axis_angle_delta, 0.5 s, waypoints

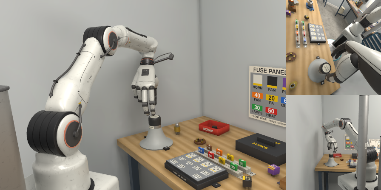R 660 -12 194, 16 3 -99, -96 -22 -16, 84, tips 20 14 177, 35 119 178, 9 120 178, -14 59 87, -31 56 79. Base. Camera -452 -544 536, 86 45 -22, 44 -89 -7

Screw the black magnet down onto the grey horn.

position: -5.9 0.2 4.2; rotation: -0.32 0.56 -0.76 0.6; gripper: 9.0; thumb: 0.0 -0.3 0.0; index: 0.0 0.3 0.0; middle: 0.0 0.3 0.0; ring: 0.0 0.0 0.5; little: 0.1 0.0 0.5
base: 0.0 0.0 0.0
